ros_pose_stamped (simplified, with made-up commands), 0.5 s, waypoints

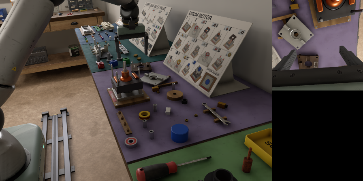R 547 340 139, 1 6 -100, -99 12 0, 110. Camera 300 -566 442, 24 86 -46, 95 -30 -7
pose: {position: {x: 0.5472, y: 0.3400, z: 0.1386}, orientation: {x: -0.665, y: 0.747, z: 0.020, w: 0.022}}
gripper: {position: 0.1100}

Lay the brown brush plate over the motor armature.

pose: {position: {x: 0.6227, y: 0.4709, z: 0.0528}, orientation: {x: -0.608, y: 0.791, z: 0.044, w: 0.060}}
